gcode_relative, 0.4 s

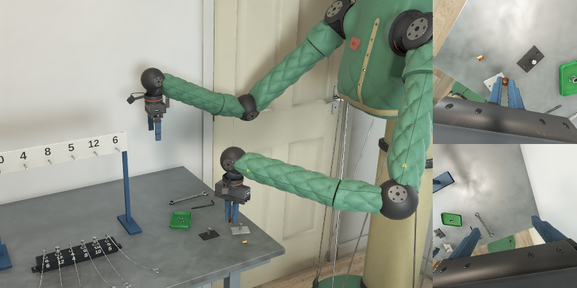R 869 -267 237, 0 0 -100, 0 -100 0, 110. L 710 157 63, 2 0 -100, 63 -78 1, 13. Camera 1254 1521 901, -31 -88 -36, -94 33 1

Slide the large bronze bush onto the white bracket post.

T1 G91 G1 X-0.3 Y0.3 Z0.0
T2 G91 G1 X-27.4 Y-5.4 Z-10.4 A0.0 B0.0 C0.0 S0.3
